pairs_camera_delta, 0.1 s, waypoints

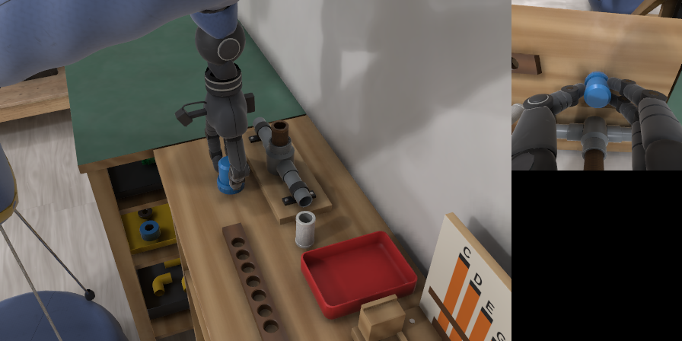R -46 -2 987, 3 75 66, -33 -62 72, 33, tips 0 -29 176, 15 27 178, -15 26 178. Camera 1466, -3 -75 -66

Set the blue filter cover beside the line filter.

position x=-1 y=-12 z=-10 rotation rx=-0.3 ry=-0.1 rz=-0.4 grip=+10 thumb thumb_x=+0 thumb_y=-6 thumb_z=+0 index index_x=+0 index_y=+7 index_z=+0 middle middle_x=+0 middle_y=+8 middle_z=+0
